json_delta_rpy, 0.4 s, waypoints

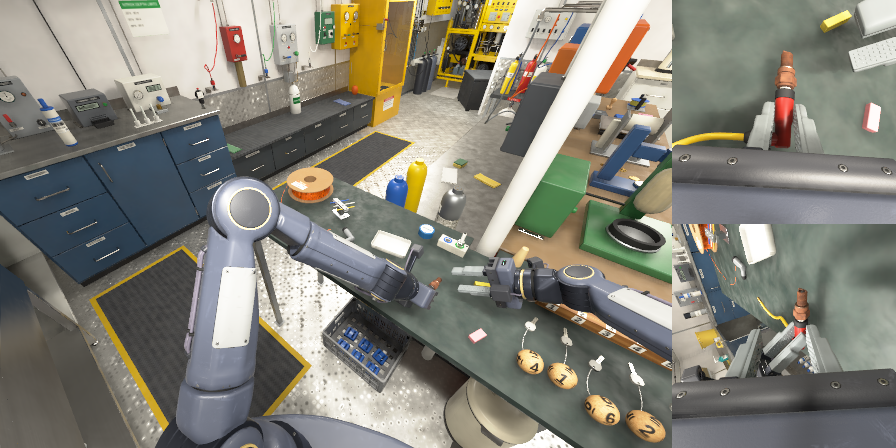R 515 -185 110, 29 78 -55, -24 -50 -83, 46. L 498 -111 51, 47 -51 -72, -56 -80 20, 20. Base. Camera 54 20 652, 72 19 -67, 25 -97 0

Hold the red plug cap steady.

{"right": {"position": {"x": 0.1, "y": -0.3, "z": -0.1}}, "left": {"position": {"x": 1.6, "y": 1.9, "z": 19.8}, "rotation": {"roll": -15.5, "pitch": 6.5, "yaw": -2.7}, "grip": 0.00}, "base": {"forward": 0.1, "left": 0.0, "turn_left": 0.0}}
